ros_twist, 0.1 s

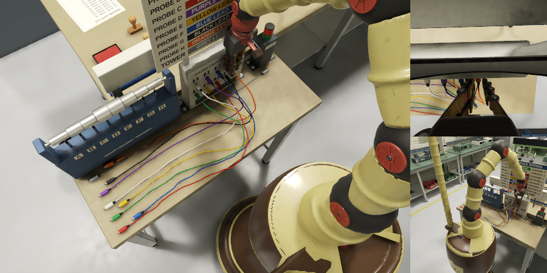R 581 -105 180, 6 0 -100, 2 -100 0, 19. Camera 146 345 986, 32 -25 -92, -58 -81 2

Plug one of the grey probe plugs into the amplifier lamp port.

twist: {linear: {x: -0.047, y: -0.030, z: 0.098}, angular: {x: 0.00, y: 0.00, z: -0.09}}
gripper: {position: 0.019}
